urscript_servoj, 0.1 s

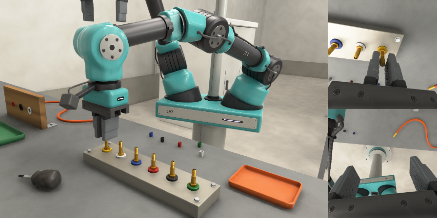R joints -18 24 88 -20 76 25, 607 -205 325, 0 0 -100, 0 -100 0, 94. L joints -27 76 36 -18 78 -165, 790 -88 70, -1 -1 -100, -29 -96 1, 14. Camera 1256 224 288, -90 -34 -28, -36 93 3
servoj([-0.3214, 0.4225, 1.5308, -0.3427, 1.3179, 0.4295]) # right
rq_move(0) # right
servoj([-0.4658, 1.3283, 0.6257, -0.3074, 1.3672, -2.8766]) # left
rq_move(217) # left

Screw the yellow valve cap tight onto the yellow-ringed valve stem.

servoj([-0.4672, 1.3225, 0.6409, -0.3150, 1.3546, -2.5046]) # left
